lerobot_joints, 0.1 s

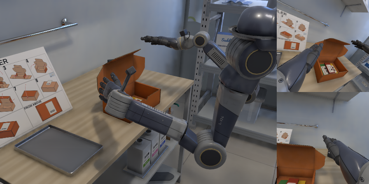R joints 26 16 -28 114 13 -56 32, 566 -145 978, 53 45 -71, 85 -31 43, 28, tips 55 104 74, 26 141 101, 4 153 102, -18 145 97, -40 123 85. L joints 33 17 -9 94 72 -83 1, 498 161 926, 0 -89 -46, -99 7 -13, 30, tips 56 -104 74, 27 -143 96, 4 -153 102, -18 -144 98, -40 -123 85. Torso joints 541. Base. Camera -29 936 1372, 47 -77 -43, -85 -53 2
{"right_j1.pos": 26.0, "right_j2.pos": 16.2, "right_j3.pos": -28.3, "right_j4.pos": 114.2, "right_j5.pos": 13.4, "right_j6.pos": -56.2, "right_j7.pos": 32.4, "right_grip.pos": 29, "right_thumb_x.pos": 55.0, "right_thumb_y.pos": 104.1, "right_thumb_z.pos": 74.4, "right_index_x.pos": 26.1, "right_index_y.pos": 140.6, "right_index_z.pos": 100.6, "right_middle_x.pos": 4.3, "right_middle_y.pos": 153.4, "right_middle_z.pos": 101.7, "right_ring_x.pos": -17.9, "right_ring_y.pos": 145.2, "right_ring_z.pos": 97.3, "right_little_x.pos": -39.7, "right_little_y.pos": 122.7, "right_little_z.pos": 85.2, "left_j1.pos": 33.3, "left_j2.pos": 17.0, "left_j3.pos": -9.0, "left_j4.pos": 94.0, "left_j5.pos": 71.8, "left_j6.pos": -82.9, "left_j7.pos": 1.0, "left_grip.pos": 31, "left_thumb_x.pos": 55.6, "left_thumb_y.pos": -103.6, "left_thumb_z.pos": 74.5, "left_index_x.pos": 27.0, "left_index_y.pos": -143.5, "left_index_z.pos": 96.5, "left_middle_x.pos": 4.1, "left_middle_y.pos": -153.2, "left_middle_z.pos": 102.3, "left_ring_x.pos": -17.8, "left_ring_y.pos": -144.4, "left_ring_z.pos": 97.7, "left_little_x.pos": -39.9, "left_little_y.pos": -123.3, "left_little_z.pos": 84.9, "t1.pos": 541.4, "forward.pos": 0.0, "left.pos": 0.0, "turn_left.pos": 0.0}

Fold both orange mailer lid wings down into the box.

{"right_j1.pos": 28.0, "right_j2.pos": 18.2, "right_j3.pos": -26.0, "right_j4.pos": 111.4, "right_j5.pos": 24.1, "right_j6.pos": -57.1, "right_j7.pos": 32.7, "right_grip.pos": 29, "right_thumb_x.pos": 55.4, "right_thumb_y.pos": 103.7, "right_thumb_z.pos": 74.7, "right_index_x.pos": 27.1, "right_index_y.pos": 143.7, "right_index_z.pos": 96.5, "right_middle_x.pos": 4.2, "right_middle_y.pos": 152.8, "right_middle_z.pos": 102.3, "right_ring_x.pos": -17.9, "right_ring_y.pos": 144.8, "right_ring_z.pos": 97.6, "right_little_x.pos": -39.6, "right_little_y.pos": 122.8, "right_little_z.pos": 85.1, "left_j1.pos": 30.4, "left_j2.pos": 21.5, "left_j3.pos": -8.5, "left_j4.pos": 88.0, "left_j5.pos": 74.7, "left_j6.pos": -79.2, "left_j7.pos": 8.0, "left_grip.pos": 31, "left_thumb_x.pos": 55.8, "left_thumb_y.pos": -104.1, "left_thumb_z.pos": 74.5, "left_index_x.pos": 27.0, "left_index_y.pos": -143.6, "left_index_z.pos": 96.4, "left_middle_x.pos": 4.1, "left_middle_y.pos": -153.4, "left_middle_z.pos": 102.2, "left_ring_x.pos": -17.4, "left_ring_y.pos": -144.2, "left_ring_z.pos": 97.9, "left_little_x.pos": -39.6, "left_little_y.pos": -122.4, "left_little_z.pos": 85.6, "t1.pos": 541.4, "forward.pos": 0.2, "left.pos": -0.2, "turn_left.pos": 0.0}
